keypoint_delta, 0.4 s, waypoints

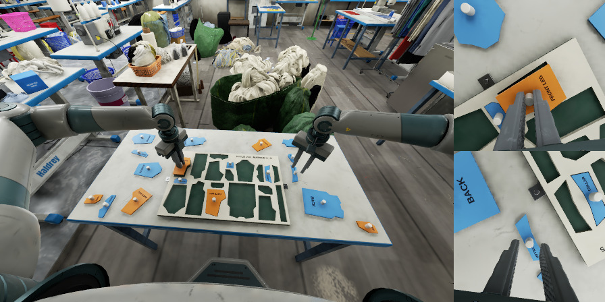R 315 569 400, 0 100 0, -72 0 69, 32. L -210 577 426, 0 100 0, 44 0 90, 12. Base. Head 4 49. Camera 626, 0 75 66, 100 0 0

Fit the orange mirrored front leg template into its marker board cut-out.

R500508500500500499501500500 L500510500495499489507499511 B500500500 E500500
